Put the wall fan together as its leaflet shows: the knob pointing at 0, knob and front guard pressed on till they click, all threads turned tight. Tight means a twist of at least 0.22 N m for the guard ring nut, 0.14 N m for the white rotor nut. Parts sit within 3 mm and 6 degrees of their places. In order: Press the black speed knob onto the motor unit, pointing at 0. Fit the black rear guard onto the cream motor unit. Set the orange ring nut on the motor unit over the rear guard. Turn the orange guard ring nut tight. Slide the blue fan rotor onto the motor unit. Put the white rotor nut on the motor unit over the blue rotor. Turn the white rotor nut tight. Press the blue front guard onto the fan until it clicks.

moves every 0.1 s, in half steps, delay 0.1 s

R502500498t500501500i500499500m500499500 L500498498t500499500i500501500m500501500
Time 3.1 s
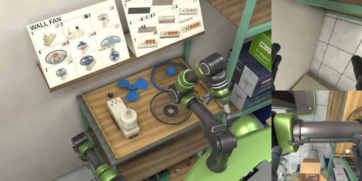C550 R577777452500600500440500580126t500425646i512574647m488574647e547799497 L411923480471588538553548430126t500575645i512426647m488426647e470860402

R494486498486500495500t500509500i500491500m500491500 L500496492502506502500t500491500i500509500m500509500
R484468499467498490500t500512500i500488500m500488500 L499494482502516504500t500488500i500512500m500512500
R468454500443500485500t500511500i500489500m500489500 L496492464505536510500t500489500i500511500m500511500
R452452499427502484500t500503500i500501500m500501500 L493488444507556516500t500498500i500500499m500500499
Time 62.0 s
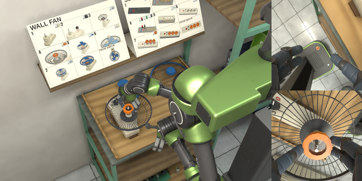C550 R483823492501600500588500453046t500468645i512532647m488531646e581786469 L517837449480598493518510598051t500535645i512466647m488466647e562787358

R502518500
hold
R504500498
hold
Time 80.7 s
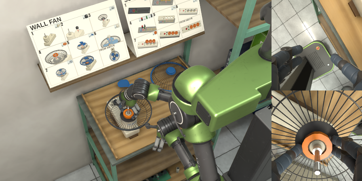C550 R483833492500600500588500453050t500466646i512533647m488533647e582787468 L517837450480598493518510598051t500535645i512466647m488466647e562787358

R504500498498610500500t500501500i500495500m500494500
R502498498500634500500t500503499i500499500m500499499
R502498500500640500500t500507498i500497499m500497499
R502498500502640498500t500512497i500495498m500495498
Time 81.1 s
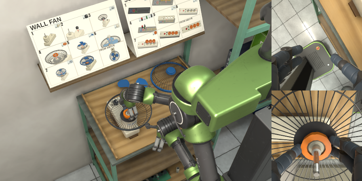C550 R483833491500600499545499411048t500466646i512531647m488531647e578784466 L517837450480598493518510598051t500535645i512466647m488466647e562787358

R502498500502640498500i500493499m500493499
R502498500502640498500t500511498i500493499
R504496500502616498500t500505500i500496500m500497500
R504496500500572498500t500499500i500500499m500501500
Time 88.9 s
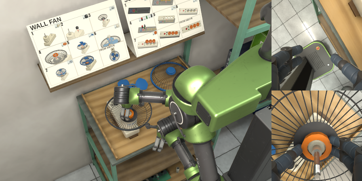C550 R483834492500600499458499409045t500467645i512530646m488530647e562768467 L517837450480598493518510598051t500535645i512466647m488466647e562787358

R504498500502476500500t500498500i500502500m500502500
R502498500500418500500t500497500i500503500m500503500
R504498498500378500500t500496500i500504500m500504500
R506498500502364500500t500494500i500507500m500507500
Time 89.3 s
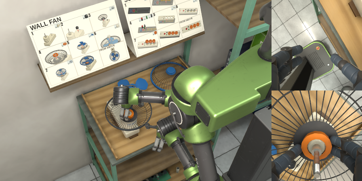C550 R482834492500600499472499404051t500464645i512533646m488533646e562767467 L517837450480598493518510598051t500535645i512466647m488466647e562787358

R506498500502360500500t500496500m500505500
R504498500502360500500t500500501i500500501m500500501
R502498500502360500500t500506500i500495500m500495500
R502500500502366500500t500502500i500498500m500498500
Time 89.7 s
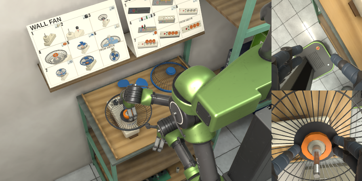C550 R483834492501600499552499415059t500461645i512537647m488537647e575782466 L517837450480598493518510598051t500535645i512466647m488466647e562787358

R502498500502402502500t500505500i500495500m500495500
R502498502502452502500t500505500i500495500m500495500
R504498500500524502500m500495500
R504500500500584500500t500505500i500495500m500499500
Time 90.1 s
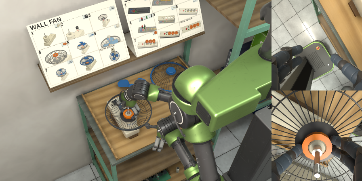C550 R482833492500600500588500452049t500467645i512532647m488533647e582787468 L517837450480598493518510598051t500535645i512466647m488466647e562787358

R504500498500622500500i500497499m500496499
R502500498500636502500t500510498i500494499m500492498
R502500500500640502500t500515496i500490497m500488497
R502500500500642500500i500491498
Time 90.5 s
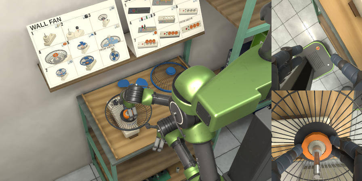C550 R483834492500600499538500407046t500467645i512530646m488532646e576783466 L517837450480598493518510598051t500535645i512466647m488466647e562787358

R502498500500642500500i500490498m500488498
R502498500502636498500t500511498i500491499m500490499
R504498500502600498500t500504500i500497500m500496500
R504498500502550498500t500499500i500501500m500501500
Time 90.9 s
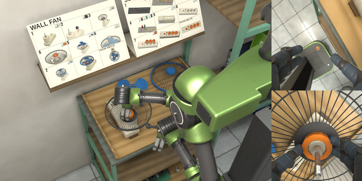C550 R483834492499600500458500409046t500468645i512530646m488532647e562768466 L517837449480598493518510598051t500535645i512466647m488466647e562787358

R504498500500478500500t500498500i500502500m500502500
R502500500500418500500t500497500i500503500m500503500
R504500500500378500500t500496500i500504500m500504500
R506498498502362498500t500495500i500506500m500506500
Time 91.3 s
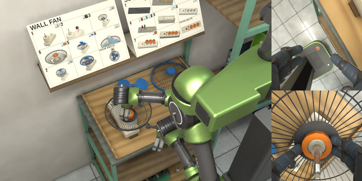C550 R482834492499600500463499407050t500465645i512533646m488533647e562767467 L517837450480598493518510598051t500535645i512466647m488466647e562787358

R506498498502358498500t500494500i500507500m500506500
R504498498502358500500t500499500i500501500m500501500
R504500500502360502500t500503500i500498500m500498500
R504500502502366502500t500503500m500497500
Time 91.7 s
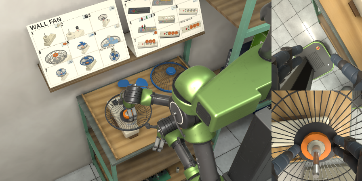C550 R483834491501600499553499415060t500461645i512538646m488538647e575782466 L517837449480598493518510598051t500535645i512466647m488466647e562787358

R502498502502402502500t500505500i500495500m500495500
Rt500505500i500495500m500495500
Rt500505500i500495500m500495500
Rt500505500i500495500m500495500
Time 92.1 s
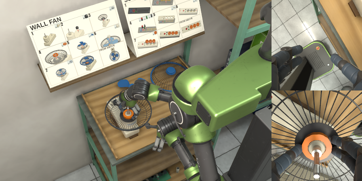C550 R482834492500600501588500453050t500466645i512533646m488533646e582787468 L517837450480598493518510598051t500535645i512466647m488466647e562787358

R504500498t500499500i500495500m500500501
Rt500502500i500499500m500499500
Rt500508498i500495499m500495499
R504500500500504500500t500514497i500492498m500491498
R504500500500542500500t500516496i500490498m500489498
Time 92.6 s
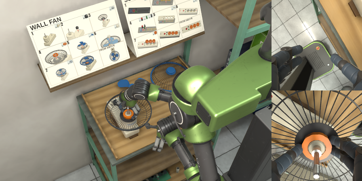C550 R483834492500600500588500453047t500467645i512530646m488532646e582787468 L517837450480598493518510598051t500535645i512466647m488466647e562787358

R504500498500586500500i500490498m500489498
R504498498500622500500
R502498498500636502500
R502498500502640502500
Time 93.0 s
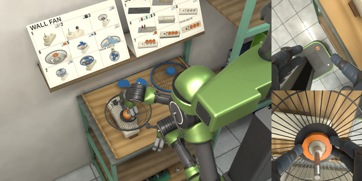C550 R483834492501600499556499417045t500468645i512529646m488531646e579785467 L517837450480598493518510598051t500535645i512466647m488466647e562787358

R502498500502638502500
R502498500500476500500
Rt500512498m500484497
hold
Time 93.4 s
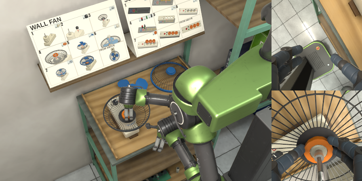C550 R483833492500600499512499401042t500472644i512527646m488534647e569776466 L517837449480598493518510598051t500535645i512466647m488466647e562787358

Rt500509499i500496500m500482496
Ri500500501
Rt500505499i500501500m500489498
R494510496t500502500m500497500
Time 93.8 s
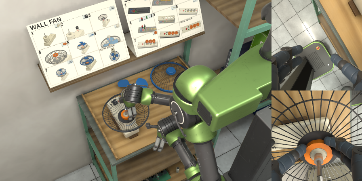C550 R484833492500600499537499407036t500474644i512521645m488533647e575782466 L517837450480598493518511598051t500535645i512466647m488466647e562787358

R492512496t500497502i500499502m500499500
Ri500499502m500499500
R496514498m500499500
Rt500503500i500501501m500495499
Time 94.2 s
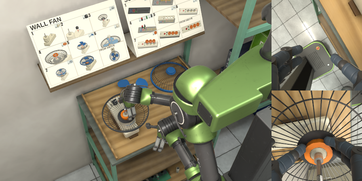C550 R483833492500600500537500407038t500472645i512521645m488535647e574781466 L518837449480598493518510598051t500535645i512466647m488466647e562787358

Rt500511497i500495499m500489498
Rt500518494i500490497m500484496
R496514498498500500500t500519494i500489497m500483496
R496512496498506502500i500489497
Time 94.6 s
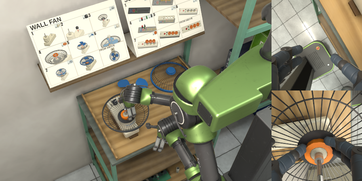C550 R483833492500600500537500407036t500474644i512521645m488534647e574781466 L517837449480598493518510598051t500535645i512466647m488466647e562787358

R496512496498512502500
R496512496498518502500
R498512498498520500500
R498514498498522500500
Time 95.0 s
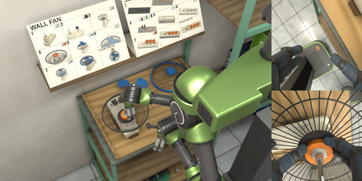C550 R483833492500600500531500405035t500475644i512520644m488535647e573780466 L517837449480598493518510598051t500535645i512466647m488466647e562787358

R498500500500496500500
hold
hold
R498502500
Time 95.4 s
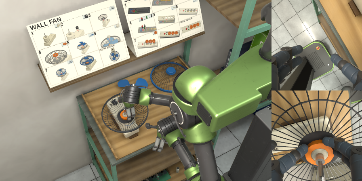C550 R483833492500600500531500405033t500477643i512519644m488535647e573780466 L517837449480598493518510598051t500535645i512466647m488466647e562787358

hold
R500504500t500509498i500495499m500489498
R500510500t500502500i500499500m500498500
R500514498t500496502i500500502m500499500
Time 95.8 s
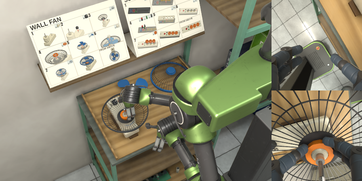C550 R483833492500600500531500405033t500476643i512519644m488536647e573780466 L517837449480598493518510598051t500535645i512466647m488466647e562787358

Rm500499500
Rm500499500
Ri500499502
Ri500498502
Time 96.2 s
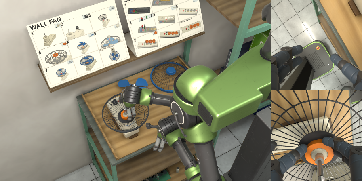C550 R483833492500600500531500405036t500474645i512518645m488536647e573780466 L518837449480598493518510598051t500535645i512466647m488466647e562787358

hold
Ri500497501
hold
Ri500497501
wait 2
Ri500497501
hold
Rt500505499i500497499m500495499
Rt500514496i500491497m500488498
Rt500522492i500484494m500482496
R496514500498502502500t500522492m500482496
R496514500500508502500
R496512500500514502500
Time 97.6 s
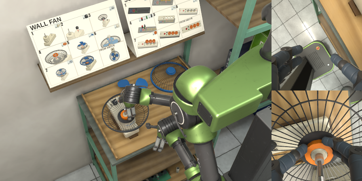C550 R483833492500600500530500405033t500476644i512517645m488534646e573780466 L517837449480598493518510598051t500535645i512466647m488466647e562787358

R494512500500518500500
R494512500500520500500
R494512500500522502500
R498502502500498500500
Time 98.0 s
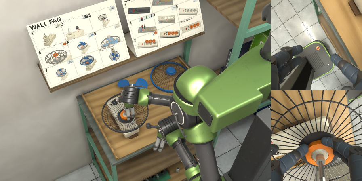C550 R483833492501600500521500402031t500477643i512516645m488535646e572779466 L518837449480598493518510598051t500535645i512466647m488466647e562787358

hold
Rt500517494m500479496
hold
Ri500492498m500476495
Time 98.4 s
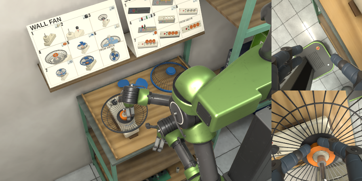C550 R483832492501600500522500403023t500481642i512507642m488537646e572779466 L517837449480598493518510598051t500535645i512466647m488466647e562787358

Rt500511496i500499500m500480496
R498510498t500504499i500503501m500493499
R498516496t500493503i500507506m500499500
R498518496i500506506m500499500
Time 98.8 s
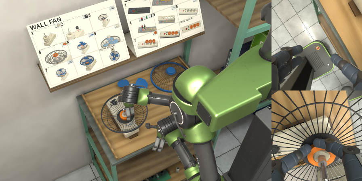C550 R483832492501600500522500402022t500482642i512503641m488538646e572779466 L517837449480598493518510598051t500535645i512466647m488466647e562787358

Rm500499500
Ri500504504
Ri500503504
Rt500500501i500504503m500496500
Rt500510498i500498499m500488499
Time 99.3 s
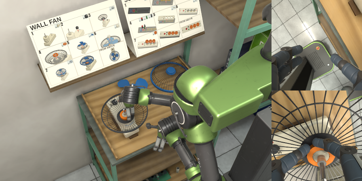C550 R483832492500600501522501403023t500480643i512501643m488539647e572779466 L518837449480598493518510598051t500535645i512466647m488466647e562787358

Rt500519493i500491495m500480497
Rt500521491i500489493m500478495
R498518496498506500500t500521491i500490495m500477495
R498518494498512500500t500519492
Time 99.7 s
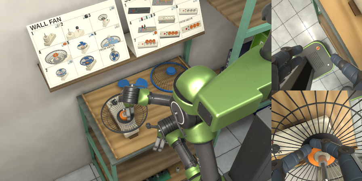C550 R483832493500600501522501403016t500483642i512494640m488539646e572779466 L517837450480598493518510598051t500535645i512466647m488466647e562787358

R500518494500518500500i500496499
R500518492500520498500
R498500500500498500500
hold
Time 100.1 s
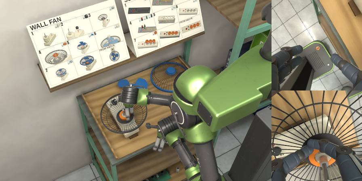C550 R483833492500600501515501401013t500486641i512493640m488539646e570777466 L518837449480598493518510598051t500535645i512466647m488466647e562787358

hold
Ri500495497m500474496
hold
R500502500500504500500t500513495i500496498m500476496
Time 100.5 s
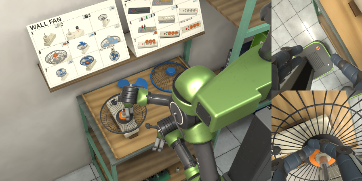C550 R482832492500600501518500402012t500488641i512493640m488540646e571778466 L517837449480598493518510598051t500535645i512466647m488466647e562787358

R500502500500538500500t500511496i500498499m500478496
R502504502500578500500t500509497i500499500m500480497
R500504502500612502500t500507498i500501501m500482498
R498500502500480500500t500502500i500502501m500484498
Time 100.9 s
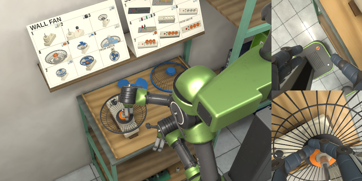C550 R483832492501600500500500400011t500489641i512494641m488540646e568775466 L517837449480598493518510598051t500535645i512466647m488466647e562787358

hold
Ri500501501
Rm500488499
R498502506500496502500t500504499i500498500m500488498
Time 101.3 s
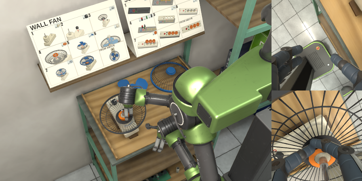C550 R483832491501600500503500400011t500489641i512497642m488538647e569776466 L517837449480598493518510598051t500535645i512466647m488466647e562787358

hold
Rm500488499
R498510506t500502499i500499500m500494500
R496520508t500494503i500507505m500499500
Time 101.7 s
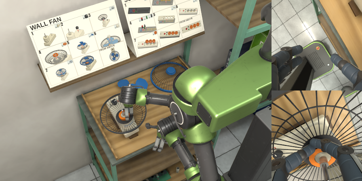C550 R483832492501600500508500400012t500489642i512497642m488539647e570777466 L517837449480598493518510598051t500535645i512466647m488466647e562787358

R496524508t500497502i500505503m500495499
Rt500504500i500500501m500488499
Rt500510496i500495498m500481497
Rt500510496i500494498
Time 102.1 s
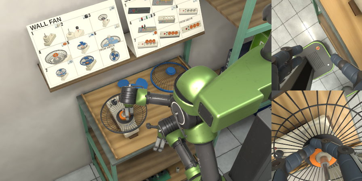C550 R483832492501600501508501400013t500489642i512497642m488541647e569776466 L518837449480598493518510598051t500535645i512466647m488466647e562787358

R492522502498504500500
R494520502500512500500
R494522502500518500500
R496522502500520500500
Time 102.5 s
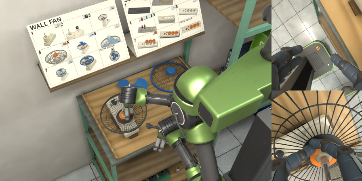C550 R483832493501600501506501400011t500490641i512496641m488541646e569776466 L518837449480598493518510598051t500535645i512466647m488466647e562787358

R496502504500498500500
hold
hold
hold
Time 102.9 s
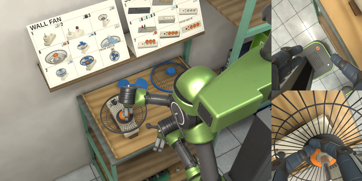C550 R483832492501600501505501400012t500490641i512495642m488542646e568776466 L517837449480598493518510598051t500535645i512466647m488466647e562787358

R498504504
R498506504t500508497i500496498m500483498
R498514502t500503499i500499500m500493500
R496524500t500491504i500509505m500499500
R496528500t500498502i500503503m500493500
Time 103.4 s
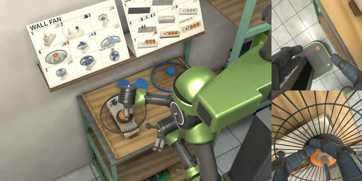C550 R483832492501600502505502400012t500490641i512496642m488542646e568776466 L517837449480598493518510598051t500535645i512466647m488466647e562787358

Rt500506499i500497500m500485499
R496526500498500500500t500514494i500492496m500479497
hold
R494526500498506500500
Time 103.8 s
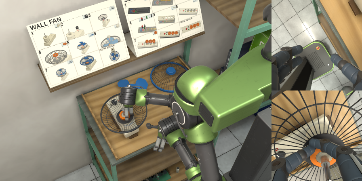C550 R483832493500600502504502400012t500489641i512495642m488542646e568775466 L518837449479598493518510598051t500535645i512466647m488466647e562787358

R496526500498512500500
R496526500500518500500
R496526500500520500500
R496502502500498500500
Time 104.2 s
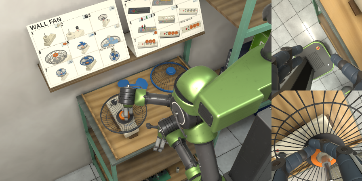C550 R483833493500600502499502400011t500490641i512495641m488543646e567774466 L518837449480598493518510598051t500535645i512466647m488466647e562787358

hold
hold
hold
hold
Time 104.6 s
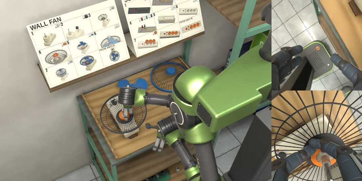C550 R483832492501600502501502400012t500490641i512495642m488543646e568775466 L517837449480598493518510598051t500535645i512466647m488466647e562787358

R498518502t500511495i500494497m500482498
R498528500t500504498i500497499m500492500
R498530498498496500500t500499500i500501500m500501500
R496530498498492500500t500494503i500507504m500496500
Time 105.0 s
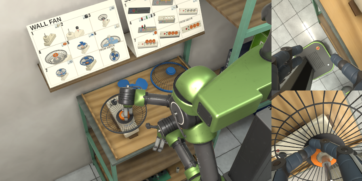C550 R483832493501600502500502400012t500490641i512495641m488543646e568775466 L517837449480598493518510598051t500535645i512466647m488466647e562787358

R496528500t500504500i500500501m500488500
Rt500513495i500493497m500479498
Rt500516493i500490495m500476497
Ri500491496
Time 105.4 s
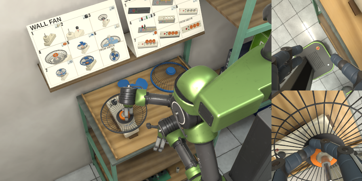C550 R483833493500600502503502400013t500490640i512496641m488544646e568775466 L518837449479598493518510598051t500535645i512466647m488466647e562787358

R496528498500504500500
R498528498500510500500
R498528498500516500500
R496528498500520498500
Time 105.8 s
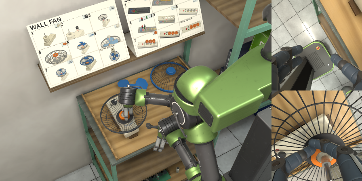C550 R483833493500600502501502400011t500490640i512494641m488543646e568775466 L518837449480598493518510598051t500535645i512466647m488466647e562787358

R496526498498522498500
R496502502500496500500
hold
hold
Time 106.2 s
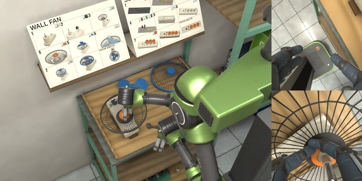C550 R483833492501600502494502400012t500490640i512494641m488544646e566773466 L518837449480598493518510598051t500535645i512466647m488466647e562787358

Rt500516493
hold
R502500502500500500500
Ri500491495
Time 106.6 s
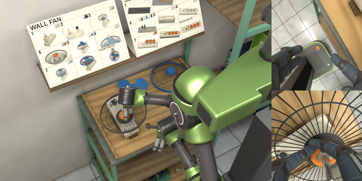C550 R483832492500600503498503400012t500490641i512495641m488544646e568775465 L517837449480598493518510598051t500535645i512466647m488466647e562787358

R500500500
hold
hold
hold
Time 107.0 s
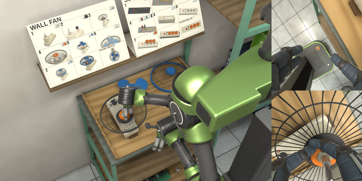C550 R483832493501600503498503400012t500491641i512495642m488544646e568775465 L517837450480598493518510598051t500535645i512466647m488466647e562787358

R502498500t500516492
hold
Ri500492495m500476497
R502498498t500515492
Rt500513493i500493496m500478498
Rt500505497i500498499m500490500
Rt500498500i500503501m500501500
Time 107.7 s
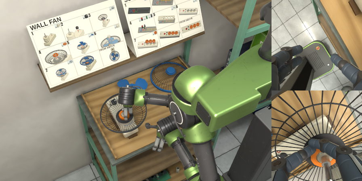C550 R483832493501600502498503400011t500490641i512494641m488543646e568775465 L517837450480598493518510598051t500535645i512466647m488466647e562787358

Rt500496500i500504501m500502500
Rt500496500i500506501m500504500
Rt500495500i500506501m500504500
Rt500484502i500520503m500509500
Rt500471503i500537504m500516500
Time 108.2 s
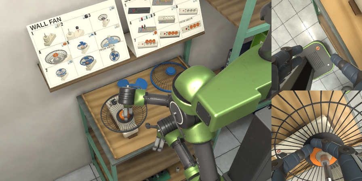C550 R483832493501600502498503400021t500485642i512498642m488546647e568775465 L517837450480598493518510598051t500535645i512466647m488466647e562787358

Rt500473503i500552503m500517500
Rt500477502i500553499m500510500
Rt500485501i500544495m500502500
Rt500496501i500508500m500496500
